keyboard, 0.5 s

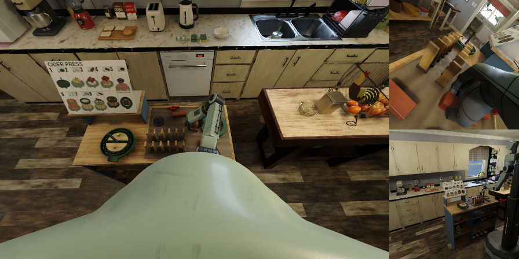R 1 837 498, 0 100 0, -100 0 -10, 28, tips 20 33 148, 31 80 150, 8 81 149, -13 50 69. Base. Camera 1743, 0 87 50, 100 0 0

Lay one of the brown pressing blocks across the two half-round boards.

> a51 r88 s11 i3 e3 x15 thumb 0 -3 1 index 1 2 1 middle 0 1 1
